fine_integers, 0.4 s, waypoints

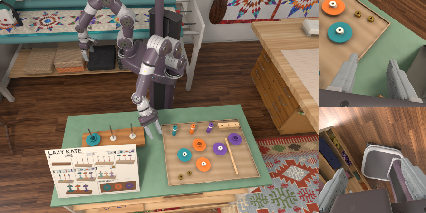R 205 -418 1030, 0 0 -100, -93 -38 0, 94. L 514 314 1021, 31 63 -71, 91 -42 1, 50. Base. Camera 993 588 2021, -53 -28 -80, -50 87 2
20471,-41834,103044,26051,-17513,-6,9400,51381,31431,102091,-21782,-13933,-9083,4977,0,0,0

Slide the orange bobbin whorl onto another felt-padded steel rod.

20472,-41812,103054,26044,-17509,16,9400,43003,44075,97343,-18078,-17372,-7527,4977,9,18,-5
